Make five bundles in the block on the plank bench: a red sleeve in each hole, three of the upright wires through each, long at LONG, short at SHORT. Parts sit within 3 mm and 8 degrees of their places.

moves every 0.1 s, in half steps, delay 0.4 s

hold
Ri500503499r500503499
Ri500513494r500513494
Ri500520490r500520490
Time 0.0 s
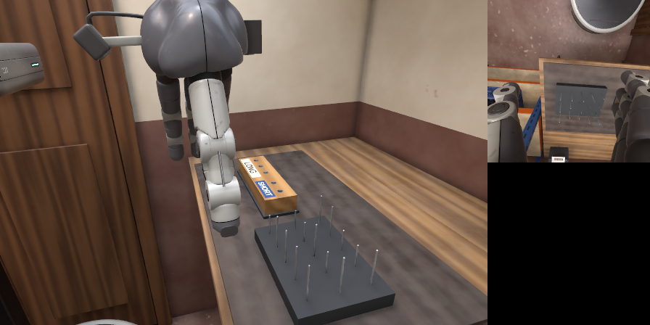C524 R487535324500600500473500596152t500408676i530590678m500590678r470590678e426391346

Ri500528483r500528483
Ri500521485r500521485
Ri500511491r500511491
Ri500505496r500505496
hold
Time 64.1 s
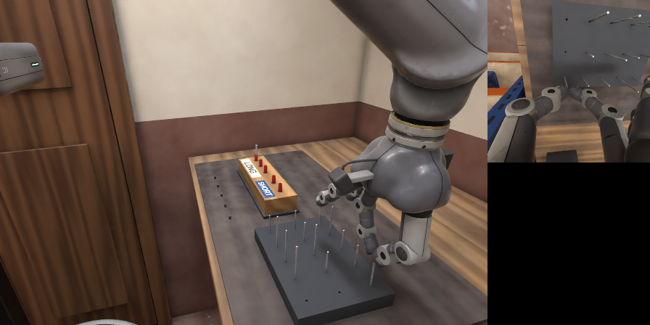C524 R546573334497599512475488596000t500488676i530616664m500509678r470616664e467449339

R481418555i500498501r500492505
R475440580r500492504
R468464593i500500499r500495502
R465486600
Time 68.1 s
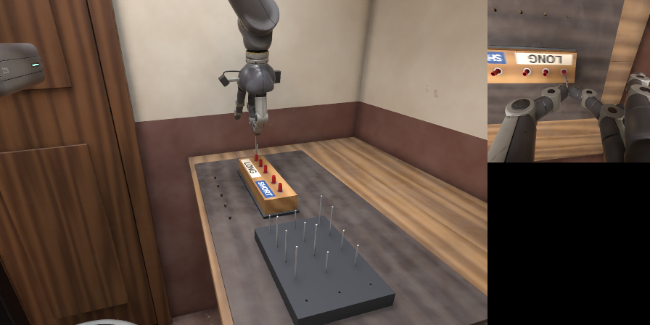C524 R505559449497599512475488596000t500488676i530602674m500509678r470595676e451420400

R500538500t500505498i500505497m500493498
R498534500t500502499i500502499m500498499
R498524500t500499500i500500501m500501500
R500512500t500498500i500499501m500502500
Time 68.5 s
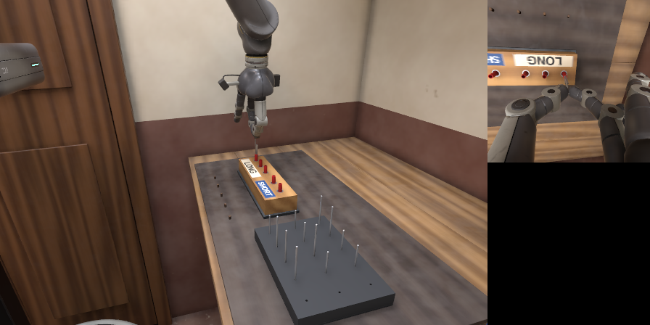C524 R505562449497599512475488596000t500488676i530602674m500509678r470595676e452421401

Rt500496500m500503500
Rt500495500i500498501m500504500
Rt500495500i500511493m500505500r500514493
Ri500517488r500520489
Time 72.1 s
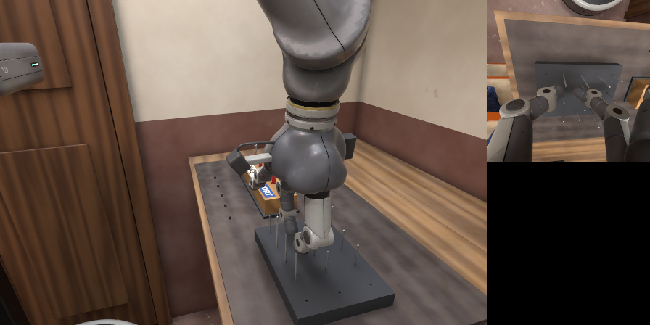C524 R516568337497599512475488596013t500481676i530623659m500517678r470624657e455424336

R500504500
R500500500
Rt500504500i500502498m500495500
Rt500505500m500494500
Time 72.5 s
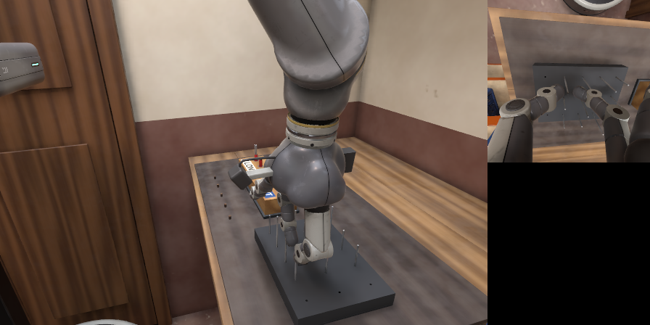C524 R516573337497599512475488596013t500481676i530623659m500517678r470624657e457427335

Rm500494500
Rt500505500m500494500
Rt500505500m500494500
Rt500505500
Rt500502499i500502498m500495498r500499501
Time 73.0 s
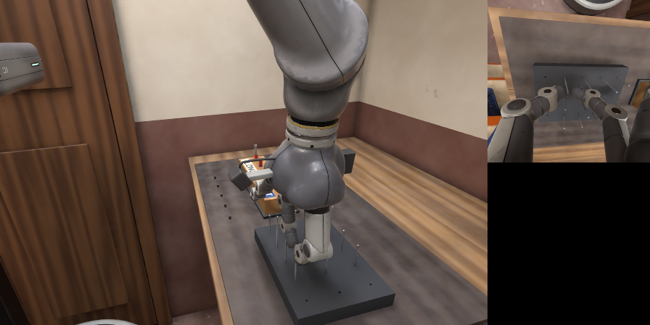C524 R516573337497599512475488596007t500483676i530623659m500514679r470624657e457427335

Rt500504498i500499501m500491495r500495505
R500498500t500505497i500494505m500488494r500493506
R500486500t500506497i500492507m500490495r500493506
R500468500t500508497i500491507m500489495r500492506e489476512
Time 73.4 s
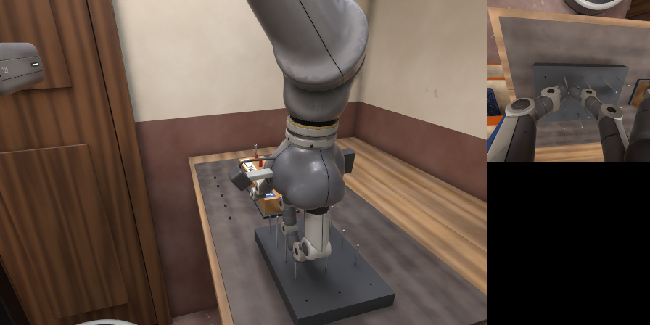C524 R516573337497599512475488596000t500487676i530622659m500510679r470624657e457427335

R500442502i500492506r500492506
R499422508t500507497r500492506
R499412520i500497502r500492505
R497414539r500493505
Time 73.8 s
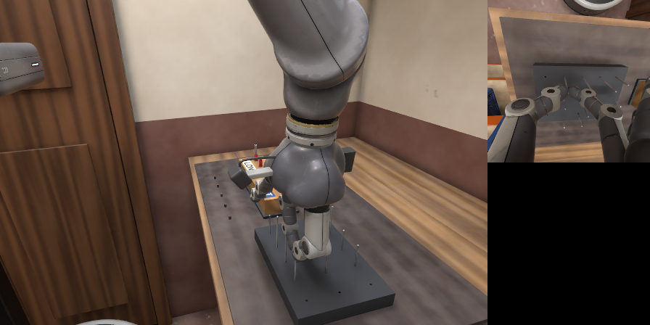C524 R516572337497599512475488596000t500487676i530617663m500508678r470618662e457426335

R495430565
R493452586r500496502
R493476598i500499500r500502499
R494494602r500502498
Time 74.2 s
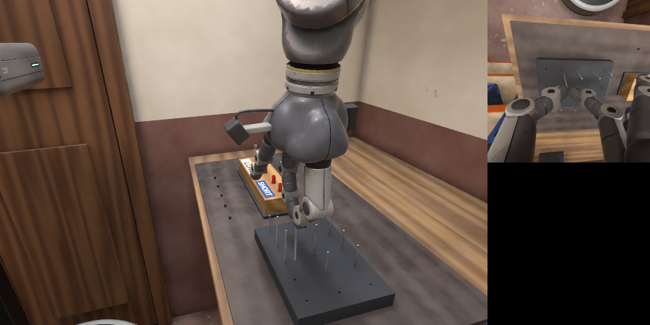C524 R516556339498599512475488596000t500487676i530609670m500509678r470609669e451415339

R494506604i500498501r500499500
R494510602i500495503r500498501
R492514602i500494503r500495503
R494514602
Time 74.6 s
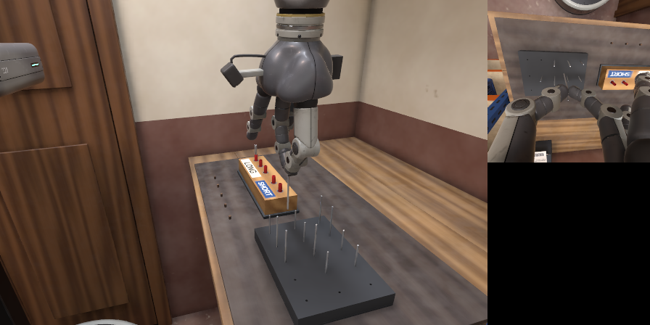C524 R515545357497599512475488596000t500487676i530607671m500509678r470604673e446407348

R494512602i500497502
R494512602i500496502
R494514602e508510561
R492514602i500499500
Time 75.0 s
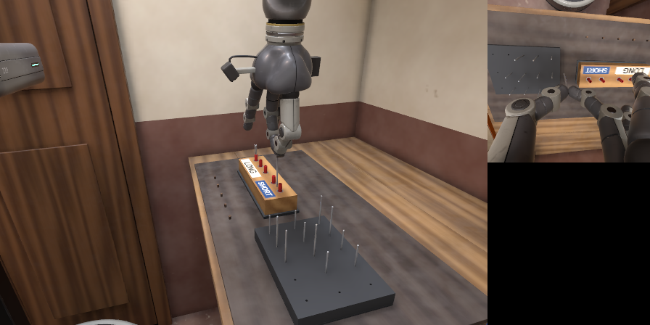C524 R513547380497599512475488596000t500487676i530603673m500509678r470603673e448407359

R492512604i500499500
R494512602
R493514596i500497501
R494516590
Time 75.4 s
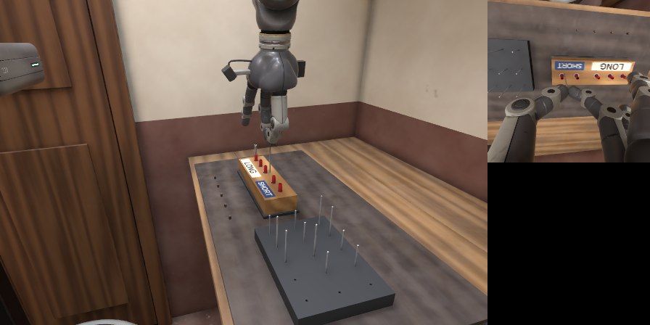C524 R511550403497599511475488596000t500487676i530597676m500509678r470600674e450409372

R493516566
R497514539
R500510516
hold
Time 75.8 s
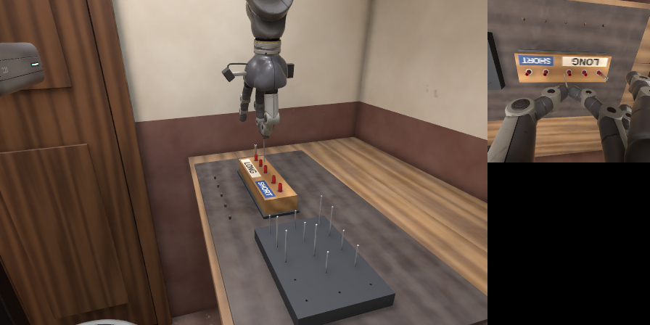C524 R510553423497599511475488596000t500487676i530596676m500509678r470600674e451413385

hold
hold
R499500506
R498502512
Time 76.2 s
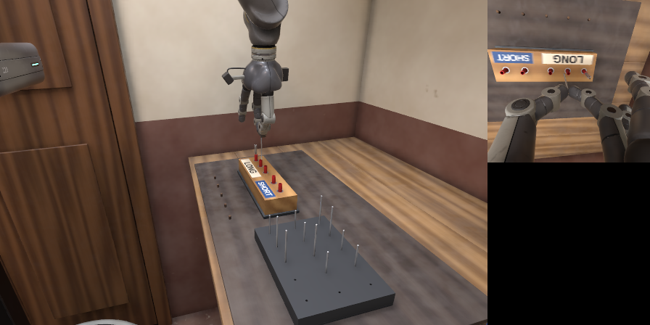C524 R509556436497599511475488596000t500487676i530595676m500509678r470600674e452416391

R496504513
R497502510
R499502506
R500506502
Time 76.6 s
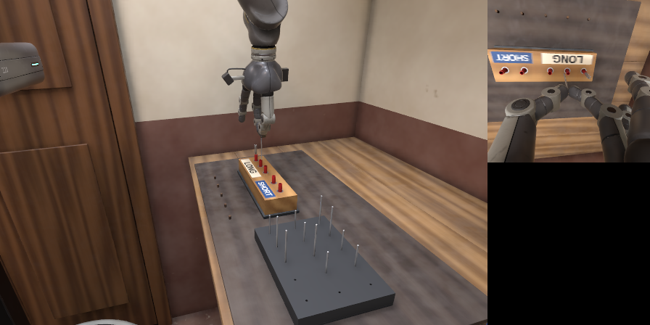C524 R508556436497599512475488596000t500487676i530595676m500509678r470600674e452417391

R500510500
R500510498
hold
hold
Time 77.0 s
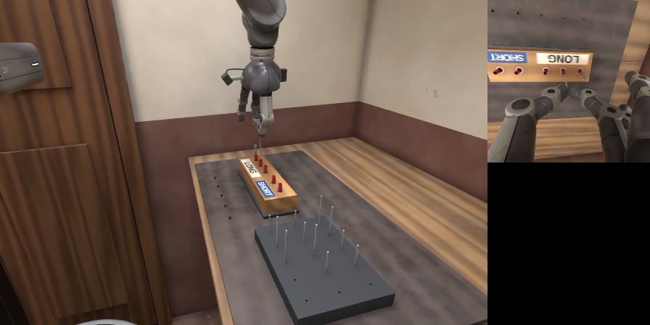C524 R508557439497599512475488596000t500487676i530595676m500509678r470600674e452417393

R500500500
hold
R500502500
R502514502
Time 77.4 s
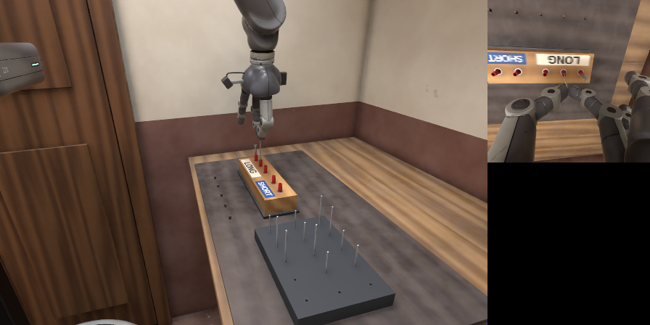C524 R508559438497599512475488596000t500487676i530595676m500509678r470600674e453418393

R502528502
R500542502
R500548500t500505498m500492497
R500544498t500502499m500497499
R500534500t500499500m500501500
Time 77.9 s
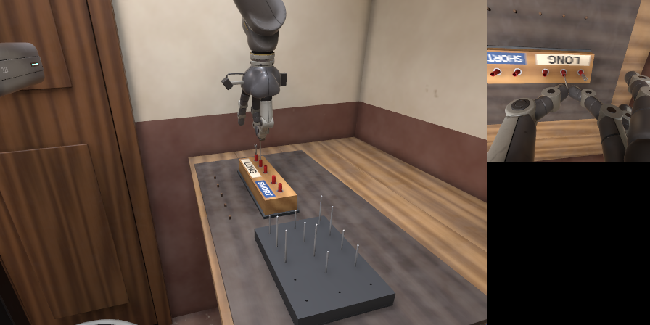C524 R508560438497599512475488596000t500487676i530595676m500509678r470600674e454419393

R500518500t500498500m500502500
Rt500497500m500503500
Rt500496500m500504500
Rt500494500i500514492m500506499r500512493
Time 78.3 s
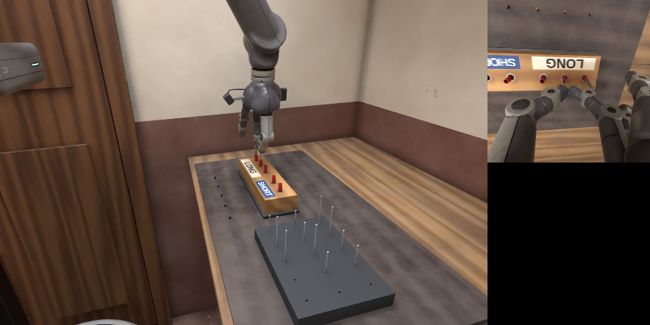C524 R508570439497599512475488596000t500487676i530595676m500509679r470600674e457426395

Rt500496500i500517491r500518488
R500498500i500517490r500516489
R500484500i500515490r500512490
R499470496i500513490r500508493
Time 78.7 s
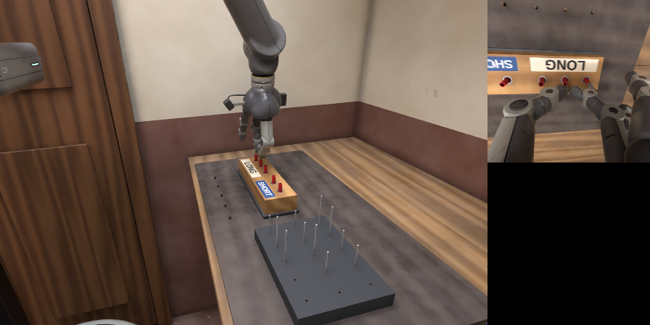C524 R508572439497599512475488596003t500485676i530595676m500512679r470600674e458427395

R502458469i500510492
R502456439r500503497
R505466415r500503497
R505484402
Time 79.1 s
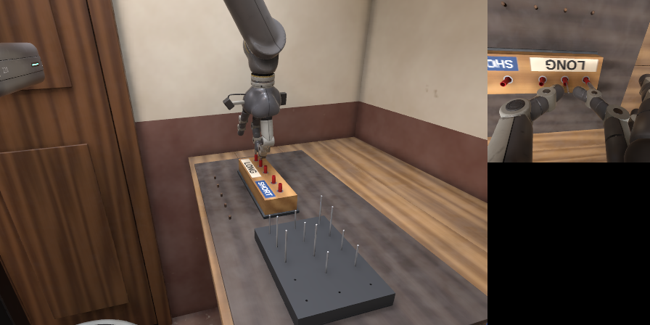C524 R508571439497599512475488596013t500481676i530614665m500517678r470619662e458426395

R504498398i500501499r500507494e500486443
R504504397e501492445
R506504398r500508493
R506506396r500503497
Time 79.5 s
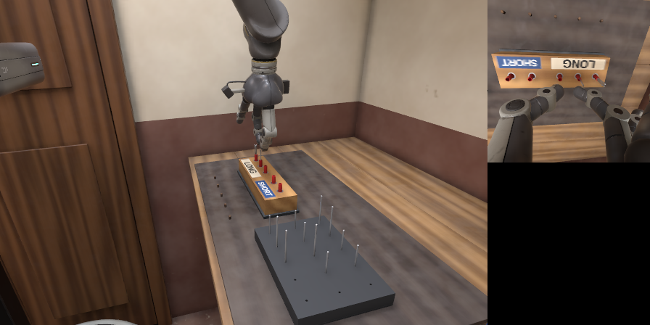C524 R509563430498599512475488596013t500481676i530623658m500517678r470618663e455418386

R504506397
R504508398
R507506400
R506506398
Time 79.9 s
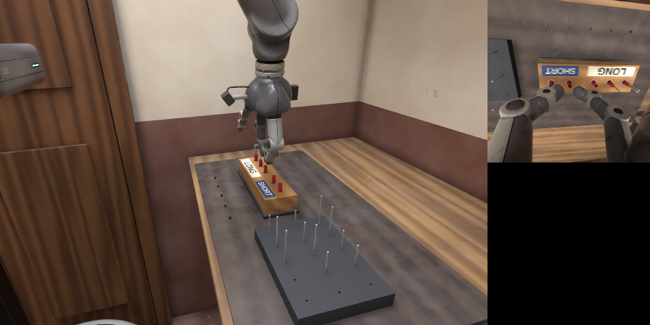C524 R510562404497599512475488596013t500481676i530624657m500517678r470624658e455416373

R506506396
R504508397
R503508401
R504510409
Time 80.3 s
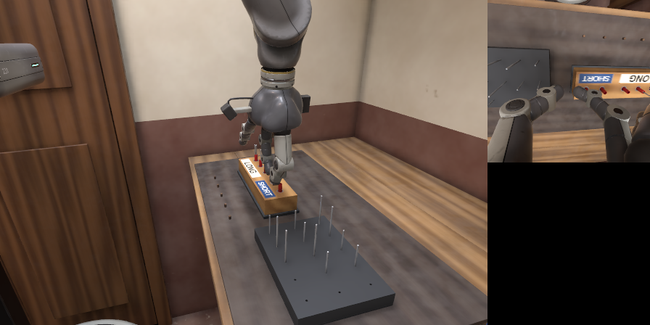C524 R511564381497599512475488596013t500481676i530624657m500517678r470624657e456416359

R505512433
R503514459
R502510482
hold
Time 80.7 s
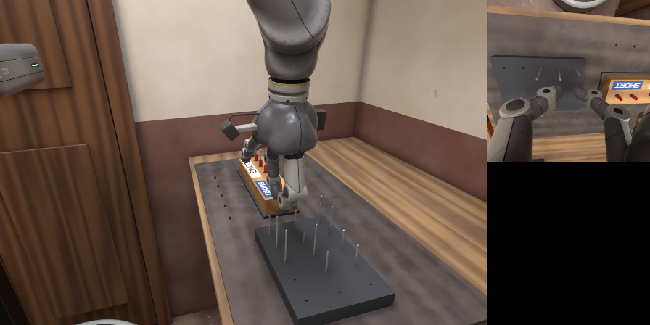C524 R513565358497599512475488596013t500481676i530624657m500517678r470624657e455418345

hold
hold
R500510500
R500520498
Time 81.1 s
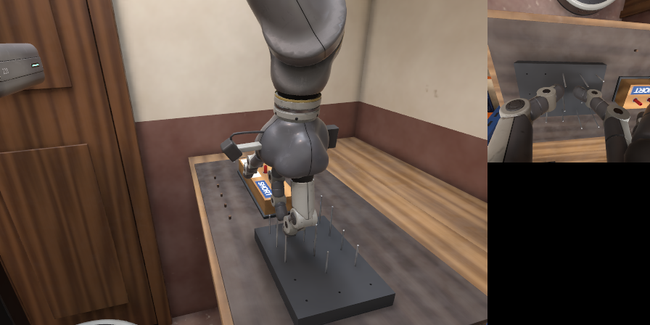C524 R514568348497599512475487596013t500480676i530624657m500517678r470624657e455422339

R500524498
R500522500e511514505
R500512500
hold
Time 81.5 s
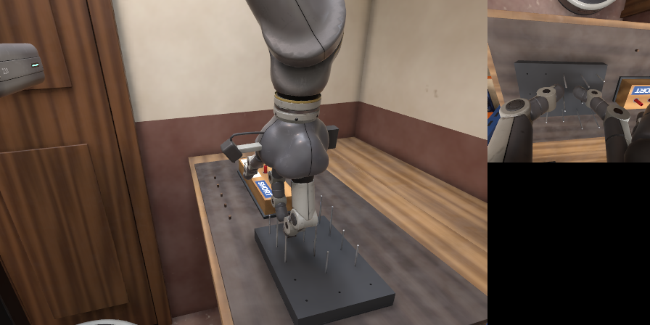C524 R514569347497599512475488596013t500480676i530624657m500517678r470624657e455422339

R500500500
Rt500504500m500497500
Rt500505500m500496500
Rt500505500m500496500
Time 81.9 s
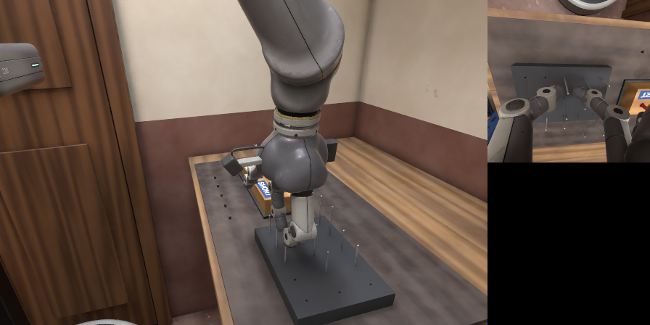C524 R514573347497599512475488596013t500480676i530624657m500517678r470624657e457425340

Rt500505500m500496500
Rt500505500m500496500
Rt500505500m500496500
R500498500t500502500m500495500
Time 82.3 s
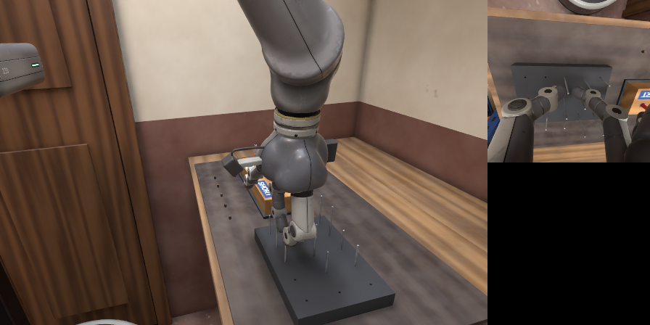C524 R514573347497599512475488596007t500484676i530624657m500514678r470624657e457425340

R500484500t500502499i500499501m500496498r500499501
R500466500t500505497i500495504m500492496r500494505
R500442502t500506497i500493506m500490495r500493506
R499422506t500506497i500492506m500491496r500492506
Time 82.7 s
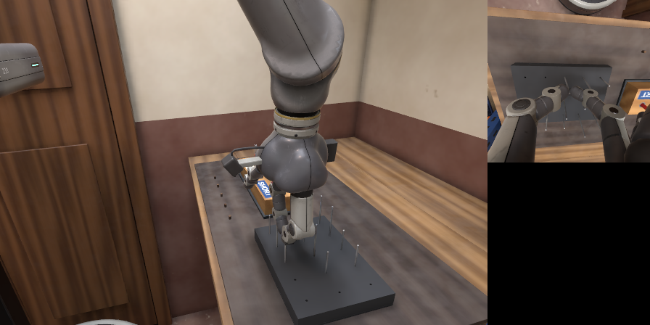C524 R514573347497599512475488596000t500488676i530624657m500512678r470624657e457425340

R499412522t500507497i500492506m500490496r500492506
R498414543i500492506r500492506
R495432569i500492505r500492505
R496454587i500492505r500492505
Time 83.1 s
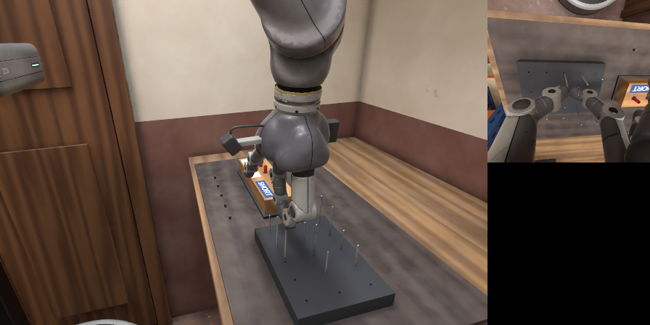C524 R514564348497599512475488596000t500489676i530619661m500510678r470619662e454420340

R495480600i500492505r500492505
R496498603i500492505r500492505
R494508604i500492504r500492505
R496514602i500491504r500494503
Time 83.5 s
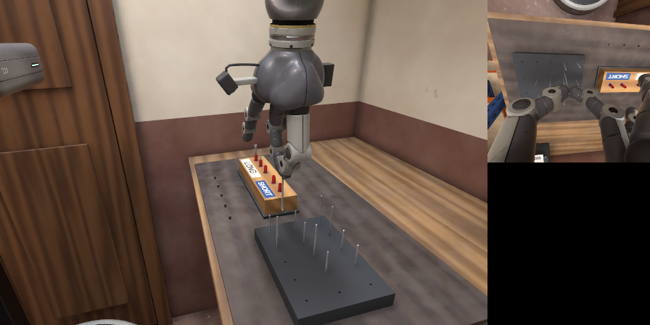C524 R513547359498599512475488596000t500489675i530609668m500510678r470609669e446408346

R496516603
R494514604
R494514604r500498501e510510561
R496514603
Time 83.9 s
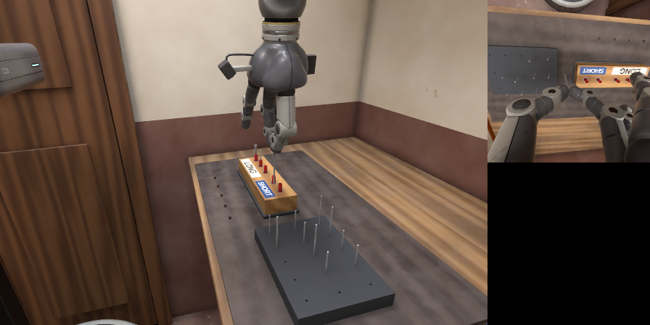C524 R512546382497599511475488596000t500489675i530600674m500510678r470600674e447406358

R496514603
R494514602
R493516598
R496516589
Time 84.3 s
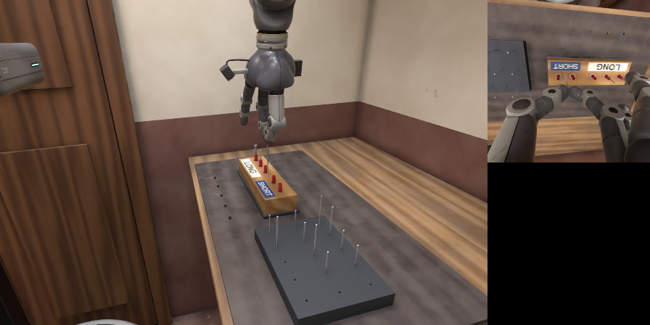C524 R510550405497599511475488596000t500489675i530595676m500510678r470596676e450408370

R497518567
R499516540
R498510516
hold
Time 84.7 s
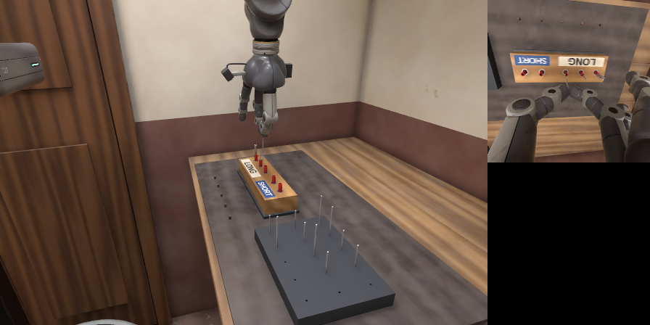C524 R509553428497599511475488596000t500489675i530595676m500510678r470596676e452413384

hold
hold
R501502504
R501504508
